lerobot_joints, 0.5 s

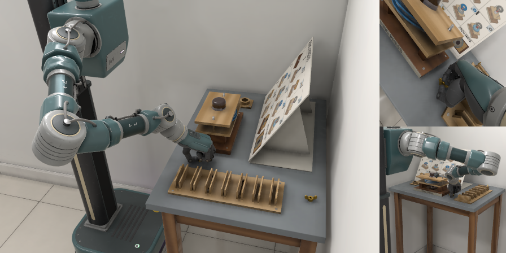R joints 66 62 -101 127 22 -48 65, 434 -115 778, 5 3 -100, 90 44 6, 3, tips 17 32 107, 18 57 109, 6 43 74, -9 40 66, -21 39 59. Torso joints 652. Base. Camera 730 -985 1540, -29 77 -56, 95 32 -5
{"j1.pos": 65.8, "j2.pos": 62.0, "j3.pos": -101.3, "j4.pos": 126.9, "j5.pos": 21.6, "j6.pos": -47.7, "j7.pos": 65.2, "grip.pos": 3, "thumb_x.pos": 17.4, "thumb_y.pos": 31.8, "thumb_z.pos": 106.7, "index_x.pos": 18.5, "index_y.pos": 56.7, "index_z.pos": 108.6, "middle_x.pos": 6.1, "middle_y.pos": 43.4, "middle_z.pos": 74.5, "ring_x.pos": -9.5, "ring_y.pos": 40.2, "ring_z.pos": 65.9, "little_x.pos": -21.5, "little_y.pos": 39.1, "little_z.pos": 59.5, "t1.pos": 652.5, "forward.pos": 0.0, "left.pos": 0.0, "turn_left.pos": 0.0}

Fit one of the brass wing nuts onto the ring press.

{"j1.pos": 67.7, "j2.pos": 62.6, "j3.pos": -100.6, "j4.pos": 128.6, "j5.pos": 24.5, "j6.pos": -49.1, "j7.pos": 64.0, "grip.pos": 0, "thumb_x.pos": 18.1, "thumb_y.pos": 40.9, "thumb_z.pos": 103.2, "index_x.pos": 20.2, "index_y.pos": 48.5, "index_z.pos": 103.9, "middle_x.pos": 6.1, "middle_y.pos": 43.4, "middle_z.pos": 69.4, "ring_x.pos": -10.0, "ring_y.pos": 40.2, "ring_z.pos": 60.2, "little_x.pos": -20.6, "little_y.pos": 39.7, "little_z.pos": 54.7, "t1.pos": 652.5, "forward.pos": 0.0, "left.pos": 0.0, "turn_left.pos": 0.0}
